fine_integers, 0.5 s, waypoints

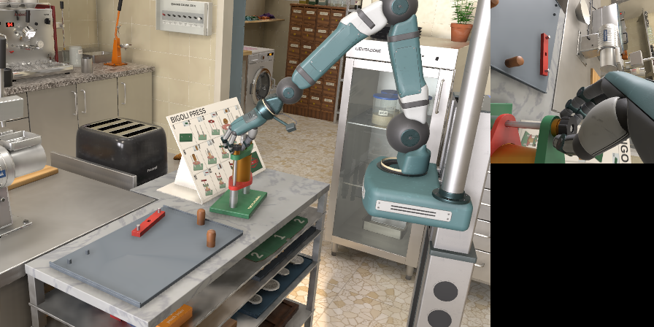R 538 51 212, 33 -38 -87, 75 66 0, 22, tips 15 28 124, 24 64 125, 6 65 125. Base. Camera 110 1444 670, 26 -91 -33, -95 -29 6
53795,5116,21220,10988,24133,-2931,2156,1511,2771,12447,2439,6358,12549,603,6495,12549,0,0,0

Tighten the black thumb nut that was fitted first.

53986,5175,21220,12661,24407,-2718,533,1816,5840,11190,2133,4717,11927,593,4894,11818,10,-1,2
